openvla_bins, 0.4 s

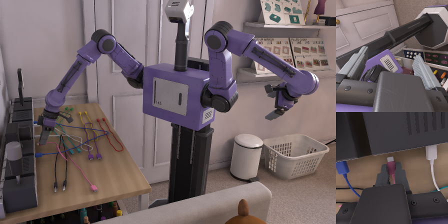R -577 133 1316, -35 92 20, -42 -35 84, 16. L 419 -24 1161, -22 36 91, -24 88 -41, 94. Base. Camera 675, 5 -93 -36

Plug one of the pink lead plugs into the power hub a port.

119 130 124 129 129 130 0 128 128 128 128 128 128 255 128 128 128
